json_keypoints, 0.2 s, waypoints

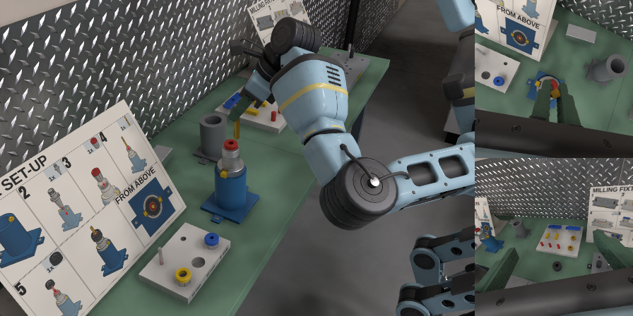R 401 -283 424, 83 38 -40, 41 -91 -1, 110. L 582 359 265, 53 12 -84, 22 -98 0, 11. Base. Camera 198 1066 739, 38 -71 -59, -88 -48 1
{"right": {"points": [300.5, -328.7, 471.8, 373.7, -223.6, 424.5, 427.5, -341.9, 423.6]}, "left": {"points": [518.9, 344.5, 365.9, 585.6, 344.1, 265.0, 578.9, 374.1, 265.1]}, "base": [0.0, 0.0, 0.000]}

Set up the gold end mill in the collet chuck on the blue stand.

{"right": {"points": [300.5, -328.5, 471.8, 373.7, -223.3, 424.6, 427.6, -341.6, 423.7]}, "left": {"points": [519.2, 344.2, 360.4, 584.1, 347.9, 259.1, 579.8, 367.8, 259.1]}, "base": [0.0, 0.2, 0.000]}
